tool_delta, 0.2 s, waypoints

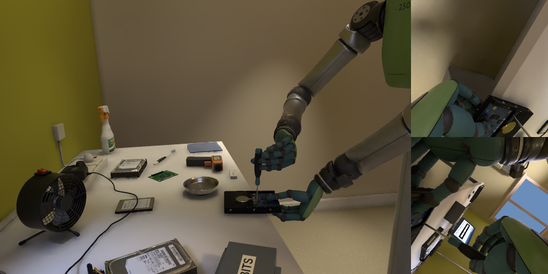R 129 237 673, -88 13 -46, 47 7 -88, 13, tips 14 30 126, 21 58 124, 4 58 123, -12 66 122, -27 70 109. L 166 369 704, -96 6 29, -1 -98 18, 10, tips 16 -30 126, 22 -57 124, 5 -54 121, -12 -53 120, -28 -62 109. Camera 373, -1 24 97, 100 4 0

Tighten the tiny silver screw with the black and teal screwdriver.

R500497501479499497487t503528490i499487495m501489495r500500501l500500500 L500498500500500500490t500478493i499508497m500506497r500500500l500499500
